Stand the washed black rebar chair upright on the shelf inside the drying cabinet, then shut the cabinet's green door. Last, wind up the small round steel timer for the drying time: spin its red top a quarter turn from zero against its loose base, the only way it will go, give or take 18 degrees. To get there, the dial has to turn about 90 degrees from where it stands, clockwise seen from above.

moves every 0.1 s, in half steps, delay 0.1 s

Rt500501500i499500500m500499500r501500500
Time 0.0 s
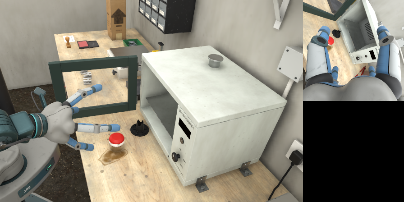C536 R464617389562540567577481440161t500407658i593500658m500593658r407500658e363583359

R504512510491496501500t500512500i488500500m500488500r512500500
R513532527479490505500
R521552545467486508500t500511500i489500500m500489500r511500500
R524566555458480509500t500510499i490500499m500490499r510500499
R522572558453476509500t500511500i489500500m500489500r511500500
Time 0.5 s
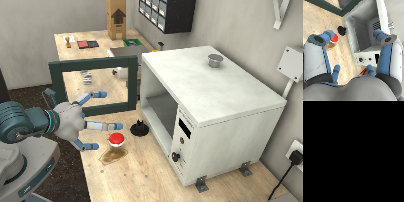C536 R467625396555553564583474450142t500420658i581500658m500581658r419500658e366583358

R519574559453476509500t500511500i489500500m500489500r511500500
R517572560453476509500t500512500i489500500m500489500r511500500
R511572560452474511500t500511500i489500500m500489500r511500500
R507570559454472512500t500511500i489500500m500489500r511500500
R503568557457474511500t500505500i491500500m500491500r509500500
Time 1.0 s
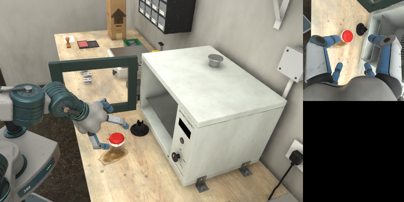C536 R471645411535581546594469484109t500438658i565500658m500565658r435500658e380583356

R500556548464478509500t500503500i496500500m500496500r504500500
R499544536472482506500t500502500
R498526521483488504500t500507499i492500499m500492499r508500499
R498510510t500501500i499500500m500499500r501500500
Rt500499500i499500500m500499500r501500500
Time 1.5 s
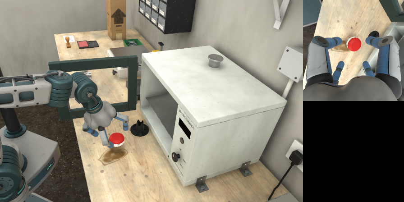C536 R471657420523593530596474507092t500445657i556500658m500556658r444500658e396583362

hold
hold
R508526507
R513554516
R517568522
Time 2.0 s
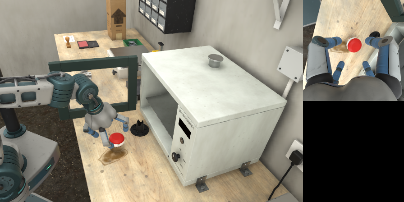C536 R472661421523593530596474507095t500443658i557500658m500557658r443500658e398583362

R515564521
R515556517
R511546515
R507528509
hold
